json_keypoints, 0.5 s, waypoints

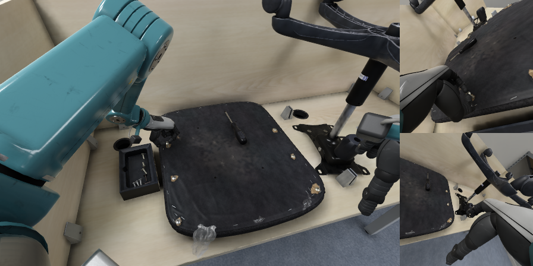R 427 -85 345, 0 0 -100, 100 0 0, 96, tips 15 -12 123, 21 106 124, 4 106 125. L 504 390 88, 4 -3 -100, -91 42 -5, 1, tips 18 -34 106, 19 -56 108, 7 -44 65. Camera 148 42 595, 62 37 -69, 51 -86 0
{"right": {"points": [426.7, -85.1, 465.0, 368.7, -85.1, 345.0, 484.7, -85.1, 345.0], "thumb": [15.0, -12.0, 123.1], "index": [21.2, 105.6, 124.3], "middle": [4.0, 106.3, 125.3]}, "left": {"points": [499.1, 393.8, 207.7, 494.6, 394.7, 87.4, 513.5, 386.0, 88.4], "thumb": [17.7, -34.5, 106.1], "index": [18.5, -56.2, 107.8], "middle": [6.7, -44.4, 65.1]}}

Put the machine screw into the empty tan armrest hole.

{"left": {"points": [499.8, 394.2, 204.2, 495.8, 395.0, 83.9, 513.9, 386.7, 84.9], "thumb": [17.6, -37.6, 104.8], "index": [19.2, -52.8, 105.9], "middle": [6.7, -44.3, 65.3]}}
